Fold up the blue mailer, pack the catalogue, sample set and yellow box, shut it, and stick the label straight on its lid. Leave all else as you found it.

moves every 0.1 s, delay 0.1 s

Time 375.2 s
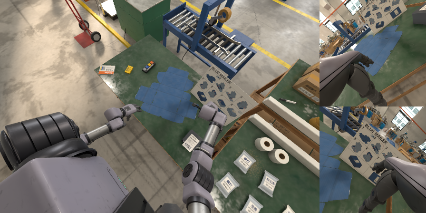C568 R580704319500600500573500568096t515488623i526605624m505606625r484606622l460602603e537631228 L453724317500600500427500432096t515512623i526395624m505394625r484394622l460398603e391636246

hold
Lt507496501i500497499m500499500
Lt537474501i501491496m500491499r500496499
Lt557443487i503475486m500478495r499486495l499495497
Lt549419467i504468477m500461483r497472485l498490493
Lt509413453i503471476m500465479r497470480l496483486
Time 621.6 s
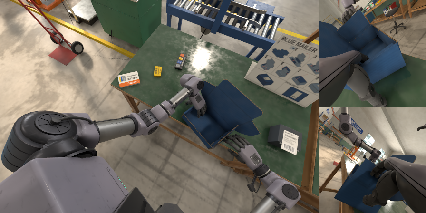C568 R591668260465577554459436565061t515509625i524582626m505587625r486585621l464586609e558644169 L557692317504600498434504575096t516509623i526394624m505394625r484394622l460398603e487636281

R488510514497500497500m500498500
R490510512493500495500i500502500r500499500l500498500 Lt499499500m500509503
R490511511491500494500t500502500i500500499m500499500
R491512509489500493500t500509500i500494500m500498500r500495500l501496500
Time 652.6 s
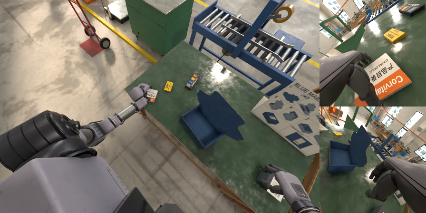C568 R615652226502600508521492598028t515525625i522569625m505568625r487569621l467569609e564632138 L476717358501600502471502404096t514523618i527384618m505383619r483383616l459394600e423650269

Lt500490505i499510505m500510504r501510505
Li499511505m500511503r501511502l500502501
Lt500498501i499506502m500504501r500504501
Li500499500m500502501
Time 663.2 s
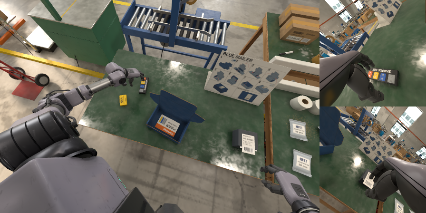C568 R615652227502600508521491597028t515525625i522569625m505568625r487569621l467569609e565632137 L460695371501600501417501444075t515498624i525409625m505408625r485408622l463409608e392624294

hold
hold
hold
hold
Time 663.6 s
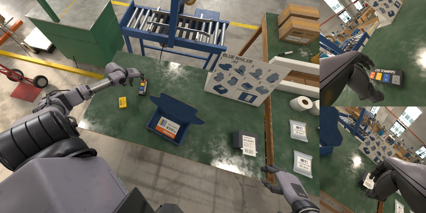C568 R615652226502600508521492598028t515525625i522569625m505568625r487569621l467569609e564632138 L460695371501600501417501444075t515498624i525409625m505408625r485408622l463409608e392624296

hold
hold
L504504501500510500500
L508507503500519500500
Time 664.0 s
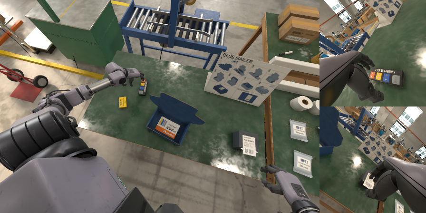C568 R615652226502600508521492598028t515525625i522569625m505568625r487569621l467569609e564632138 L460695371501600501417501444075t515498624i525409625m505408625r485408622l463409608e392624296

L510507504500522500500
L510507503500523500500
L510508503500524500500
L510508503500523500500
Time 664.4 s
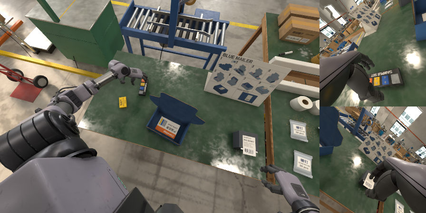C568 R615652226502600508521492598028t515525625i522569625m505568625r487569621l467569609e564632138 L464699372501600501403501477075t515498624i525409625m505408625r485408622l463409608e400626301

L510507503500523500500
L509506503499521500500
L507504502499513500500
R500500500 L502501501500504500500
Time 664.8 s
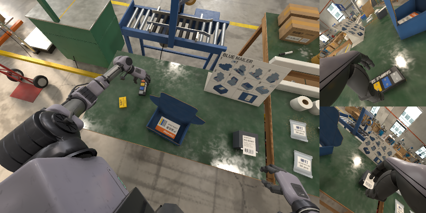C568 R615652226502600508521492597028t515525625i522569625m505568625r487569621l467569609e564632138 L469702373502600499400502509075t515498624i525409625m505408625r485408622l463409608e414630307

L499501499
hold
hold
hold
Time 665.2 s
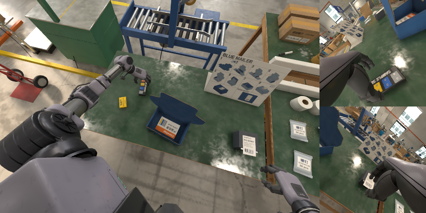C568 R615652226502600508521492598028t515525625i522569625m505568625r487569621l467569609e564632138 L469702373502600500401502510075t515498624i525409625m505408625r485408622l463409608e416630308

L499518501
L500535501
L501535499
L500525500
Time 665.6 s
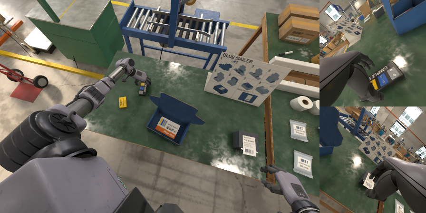C568 R615652226502600508521492598028t515525625i522569625m505568625r487569621l467569609e564632138 L469712373502600499401502510075t515498624i525409625m505408625r485408622l463409608e422632308

L499512500
L500503500
L500501500
Lt500498500i500503500m500502500r500502500l500502501
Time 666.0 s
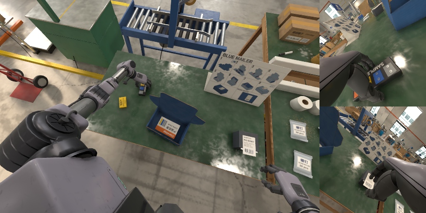C568 R615652226502600508521492598028t515525625i522569625m505568625r487569621l467569609e564632138 L469716373502600499401502510075t515498624i525409625m505408625r485408622l463409608e428632309

Lt500494500i499507500m500505500r501506500l501505501
Lt500491500i499509500m500509500r501509500l502508501
Lt500489500i499510500m500510500r501510500l502509500
Lt500488500i499510500m500511500r501510500l502509500
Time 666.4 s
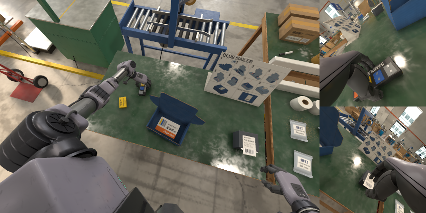C568 R615652226502600508521492597028t515525625i522569625m505568625r487569621l467569609e564632138 L469716374502600500401502510062t515493624i524417625m505415625r486415622l464417610e428632309

Lt500489500i500505500m500505500r500505500l501504500
Lt500501500i500500501m500499500r500505500l501504500
Lt501485498i500506499m500502499r500501500l500499500
Lt502470494i499515497m500507498r500503500l500501500
Lt503459489i498520496m500511498r500506499l500502500
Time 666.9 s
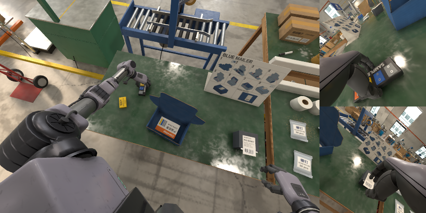C568 R615652226502600508521492597028t515525625i522569625m505568625r487569621l467569609e564632138 L469716374502600500401502510052t515488624i523422625m505421625r486421622l465422610e428632309

L500499500t503461490
L500490500t503460488i498523495m500513497
L500478500l500503500
L499465501m500512497l500503500
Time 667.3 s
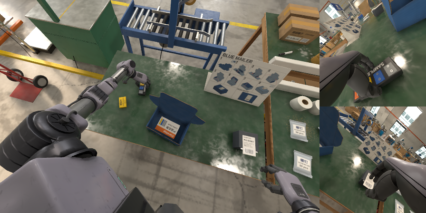C568 R615652226502600508521492598028t515525625i522569625m505568625r487569621l467569609e564632138 L469713373502600500401502510050t515487624i523422625m505422625r486422622l466423609e427632309

L500460501t503462489i498522495
L501473500t502464491i498520496m500511498
L500490499t502467492i499519496m500510498
Lt502469493i499517497r500505499
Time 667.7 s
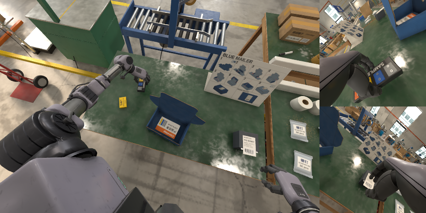C568 R615652226502600508521491597028t515525625i522569625m505568625r487569621l467569609e564632138 L469701373502600500401502510050t515487624i523422625m505422625r486422622l466423609e415630308

Lt502471494i499516497m500509498l500502500
L497499502t501473495i499515498m500508499
L482499507t501474495r500504500
L465500512t501472495
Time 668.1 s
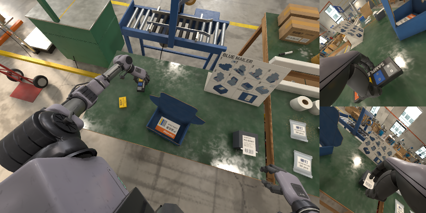C568 R615652226502600508521492598028t515525625i522569625m505568625r487569621l467569609e564632138 L468701374502600500401502510050t515487624i523422625m505422625r486422621l466423609e415629308

L456499514t501470494i499516497m500508498l500502500
L458499513t501467493i499517497m500509498r500505499
L475499508t502466492i499518497l500502500
L492499503t502465491i499518496
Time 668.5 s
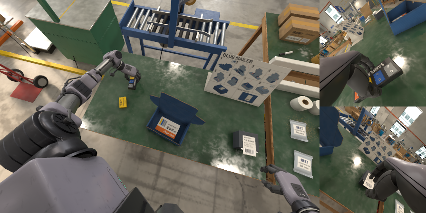C568 R615652226502600508521491597028t515525625i522569625m505568625r487569621l467569609e564632138 L450701379502600500401502510050t515488624i523423626m505422625r486422622l466424609e410623312

Ll500502500
Lt502466492
B500499500
B498493502
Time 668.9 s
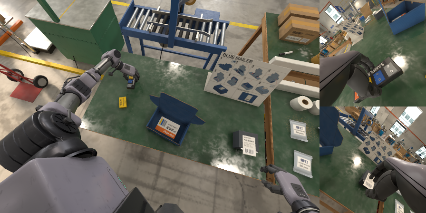C568 R615652226502600508521492598028t515525625i522569625m505568625r487569621l467569609e564632138 L450701379502600500401502510050t515487624i523423625m505422625r486422622l466424609e410622312

Lt502467493i499517497l500502500 B494482506
L501501498 B491470510
Lt502469493i499516497l500502500 B488459514
B485451517
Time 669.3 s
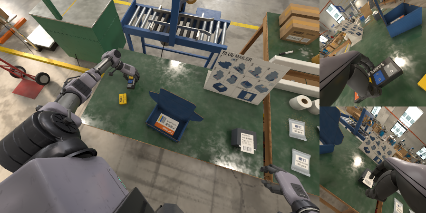C568 R615652226502600508521492598028t515525625i522569625m505568625r487569621l467569609e563632140 L450701379502600499401502510050t515488624i523423626m505422625r486422622l466424609e410622315

Lt501470494l500502500 B483444519
Ll500502500 B483441519
Ll500502500 B483440520
Li499515497l500502500 B484443519
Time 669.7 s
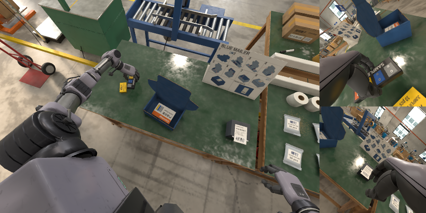C568 R615652226502600508521492598028t515525625i522569625m505568625r487569621l467569609e562632141 L450701379502600499401502510050t515488624i523423625m505422625r486422622l466424609e409622316

Lt502469493i499516497l500502500 B485448517
B487457515
Lt502468493l499502500 B489466512
Lt502467493i499517497l499502500 B493478508
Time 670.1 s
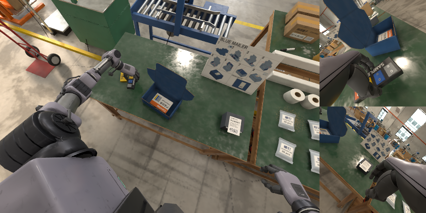C568 R615652226502600508521492598028t515525625i522569625m505568625r487569621l467569609e564632138 L450701379502600500401502510050t515488624i523423625m505422625r486422622l466424609e410622312

Lt502466492l499502500 B497490503
Ll499502500
Lt501467492m500509497l499502500
Ll499502500
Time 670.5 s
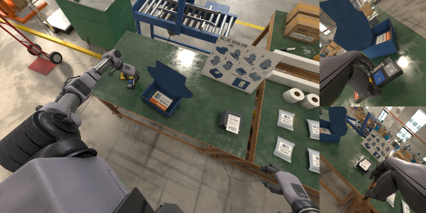C568 R615652226502600508521491597028t515525625i522569625m505568625r487569621l467569609e564632138 L450701379502600500401502510050t515488624i523423626m505422625r486422622l466424609e410622312

Ll499502500
Lt502466492l499503500
Ll499503500
Ll499503500
Ll499503500
Ll499503500
L500499500500499500500l499503500
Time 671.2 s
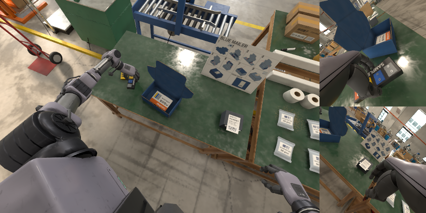C568 R615652226502600508521492598028t515525625i522569625m505568625r487569621l467569609e564632138 L450701379502600500401502510050t515488624i523423626m505422625r486422622l466424609e410622312

L508490497500492500500l499503500
L519478491500483501500l499503500
L528476481500478501500l499503500
L534481472500478499500l499503500
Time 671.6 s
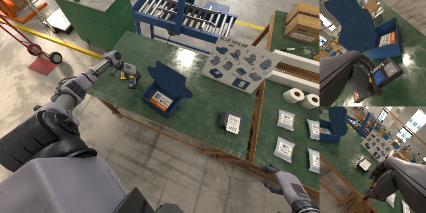C568 R615652226502600508521492598028t515525625i522569625m505568625r487569621l467569609e564632138 L453696378501600500400501497050t515488624i523423626m505422625r486422622l466425609e402621309

L538486467500479499500l499503500
L538489466500479499500l499503500
L539491466500479499500l499503500
L539493467500480499500l499503500
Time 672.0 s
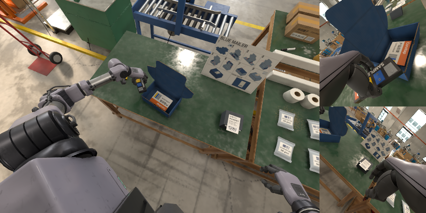C568 R615652226502600508521492597028t515525625i522569625m505568625r487569621l467569609e564632138 L469690365501600500406501465050t515488624i523423626m505422625r486422622l466425609e393623298

L540497469501480499500l499503500
L541499470501479500500l498503500
L542503473500480500500l498503500
L543507477500480500500l498503500
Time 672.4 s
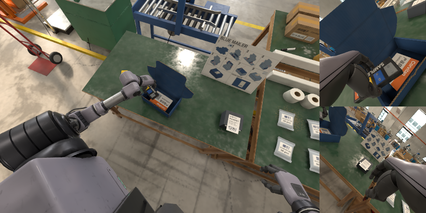C568 R615652226502600508521492598028t515525625i522569625m505568625r487569621l467569609e564632138 L484688352502600501419502441050t515488624i523423626m505422625r486422622l466425609e409643278

L538515484500484501500l498503500
L530524491500489501500l498503500
L517530497500494501500l498503500
L507533500i499517497l498503500
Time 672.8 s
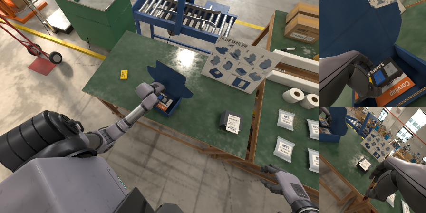C568 R615652226502600508521492598028t515525625i522569625m505568625r487569621l467569609e564632138 L503694343501600502439502420050t515488624i523423626m505422625r486422622l466425609e436653261

L502533502500500500500i499517497l498503500
L501529502i499517497l498503500
L500523501i499517497l498503500
L500518500t501471494i499515497m500508498l498502500
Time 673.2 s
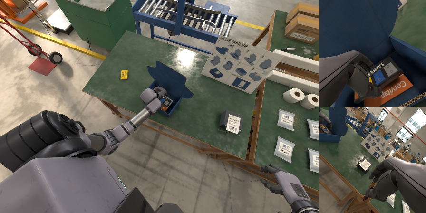C568 R615652226502600508521492598028t515525625i522569625m505568625r487569621l467569609e564632138 L505707344501600501441502419050t515487624i523423626m505422625r486422622l466425609e440653260

L500510500t500488498i500506499m500503499r500502500l499501500
L500504500t500501500i500499500m500499500r500499500l500499500
hold
L499502499i500499500m500499500l500499500
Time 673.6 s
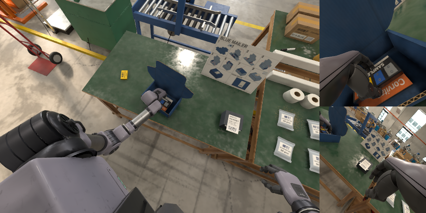C568 R615652226502600508521492598028t515525625i522569625m505568625r487569621l467569609e564632138 L505713344501600502441502419053t515490624i523422625m505422625r486422622l466425609e441654260

Lt500499500i500499500m500499500r500498500l500498500
Lt500501500i500497500m500497500r500497500l499497500
Lt500505500i501494500m500494500r499494500l499495500
Lt500508500i501492500m500491500r499492500l497488500
Lm500494500l498490501
Ll499495500
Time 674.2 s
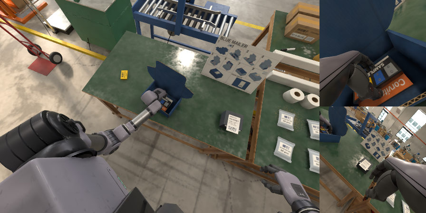C568 R615652226502600508521492597028t515525625i522569625m505568625r487569621l467569609e564632138 L505713344501600502441502419063t515493624i524415626m505415625r486415622l464417609e441653260

hold
Lt500502500
Lt500501500
hold
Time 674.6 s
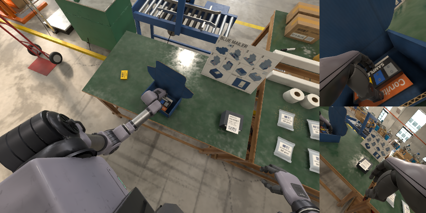C568 R615652226502600508521492597028t515525625i522569625m505568625r487569621l467569609e564632138 L505713344501600502441502419069t515496624i524412625m505412625r486412622l464416610e441653260

Lt500499500
hold
L499501499t500499500
L499490499t500498500
L499476499t500499500i500499500m500499500r500499500l499495499
L498462499
L496452500i500499500r500499500
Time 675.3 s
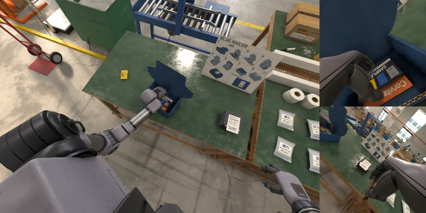C568 R615652226502600508521492598028t515525625i522569625m505568625r487569621l467570609e564632138 L505708344501600502441502419068t515495624i524412625m505412625r486412622l464415610e440653260

L483462506t500504500i500496500m500496500r500496500l499496499
L466477514t500508500i501493500m500492500r499492500l499494498
L454489521499498500500t500510500i501490500m500490500r499490500l498492497
L452496525500496500500t500511499i501490499m500489500r499490500l498492497
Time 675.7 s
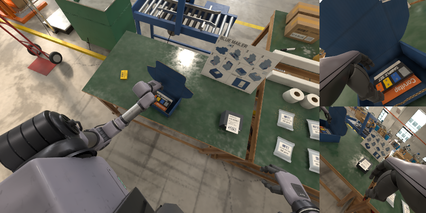C568 R616652226502600508521492598028t515525625i522569625m505568625r487569621l467569609e564632138 L497692346501600502441502419076t515499624i525408626m505408625r485407622l463408608e429652264

L453499527500495500500t500510498i501492499m500489500r499491500l499493497
L454501528500494500500i501493499r499493499l499494497
L454502528500494500500
L454503528500494500500
